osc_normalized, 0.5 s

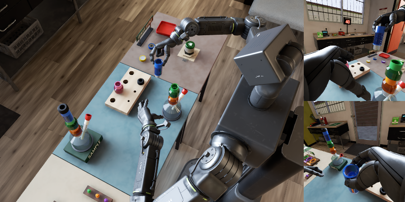R 477 -153 354, -19 74 -65, 97 25 0, 30, tips 12 17 104, 20 59 105, 5 60 105, -9 35 47, -18 35 43. L 403 17 262, 0 -77 -64, -94 23 -26, 81, tips 13 10 103, 18 -89 104, 3 -90 105, -11 -90 102, -24 -88 86. Base. Camera 121 509 1257, 27 -45 -85, -86 -50 0

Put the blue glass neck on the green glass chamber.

[-0.458, 0.042, -0.005, 0.007, 0.007, 0.294, 0.63, 0.000, 0.000, 0.000, 0.000, 0.000, 0.000, 0.000, 0.000, 0.000, 0.000, 0.000, 0.000, 0.000, 0.000, 0.000, 0.000, 0.000, 0.000, 0.000, 0.000, 0.000, -1.00, 0.000, 0.000, 0.000, 0.000, 0.000, 0.000, 0.000, 0.000, 0.000, 0.000, 0.000, 0.000, 0.000, 0.000, 0.000, 0.000, 0.000, 0.000]
